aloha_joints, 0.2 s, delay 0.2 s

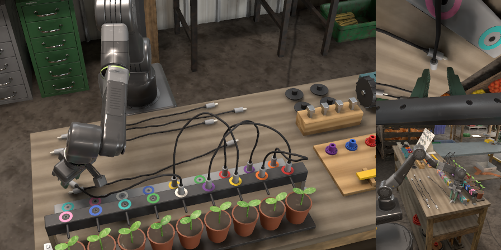R joints 14 47 62 -19 87 -48, 566 -268 42, -33 -26 -91, 61 -79 1, 30. Torso joints 279. Base. Camera 1504 -178 1056, -71 18 -68, 26 97 -1
[0.248, 0.818, 1.080, -0.336, 1.517, -0.836, 0.28, 0.279, 0.000, 0.000, 0.000]

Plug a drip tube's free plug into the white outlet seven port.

[0.264, 0.829, 1.102, -0.298, 1.463, -0.812, 0.28, 0.279, 0.000, 0.000, 0.000]
